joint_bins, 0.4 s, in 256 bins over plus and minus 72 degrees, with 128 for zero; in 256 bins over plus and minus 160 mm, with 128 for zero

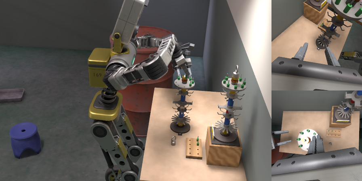R joints 127 33 -95 119 -84 78 72, 404 -54 400, 48 13 -86, 27 -96 0, 2. L joints 40 68 -39 125 -86 58 -23, 405 158 248, 29 -67 -68, -92 -39 0, 56. Torso joints 426. Base. Camera 339 -1601 1205, -11 85 -52, 99 14 1

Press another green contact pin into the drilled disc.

125 125 125 132 122 125 136 1 128 128 128 128 128 128 128 131 128 128 128 128
